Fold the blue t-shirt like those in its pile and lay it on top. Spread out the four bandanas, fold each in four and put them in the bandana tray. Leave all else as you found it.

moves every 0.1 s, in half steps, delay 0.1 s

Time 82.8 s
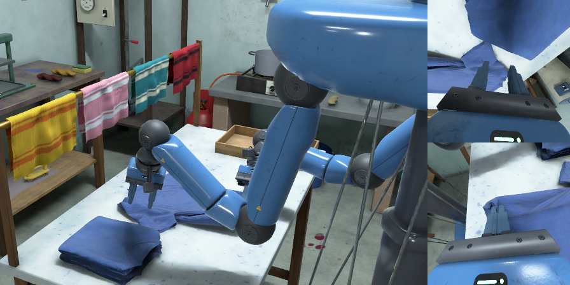C523 R530675540473562426407502536003e611638537 L460666529481595525402481498042e533653490

L522506507506472492497
L521508506505474491500
L520508507505476491500
L518510506506478492500
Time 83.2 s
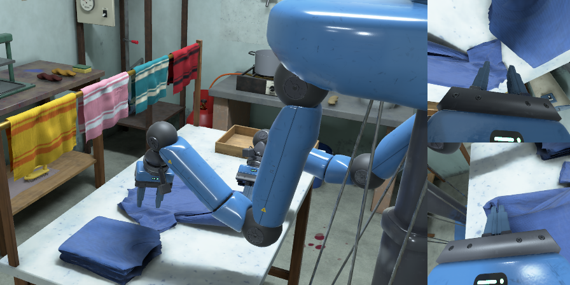C523 R530675540473562426407502536003e611638537 L465667530482595524404488477039e537654489

L516510505505478494500
L515510504502480494500
L515512504502480494497
L513514503502482494500
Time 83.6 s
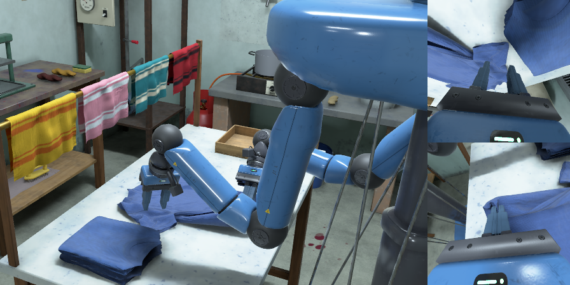C523 R530675540473562426407502536003e611638537 L468670532483596524408493461039e540654488

L512514501501484496500
L509516502501486496500
L509516502501486496500
L507516500501488496500
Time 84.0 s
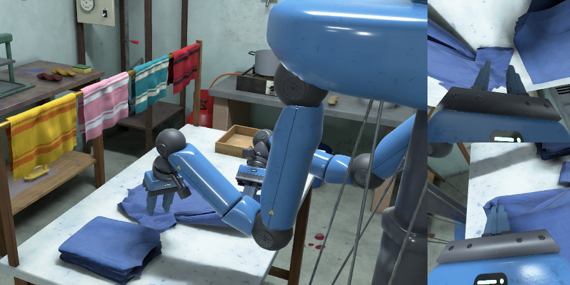C523 R530675540473562426407502536003e611638537 L471674532484596523415498448036e543655486

L506518502500490497500
L504518501500492497500
L503520500498492496500
L500526500496492495500
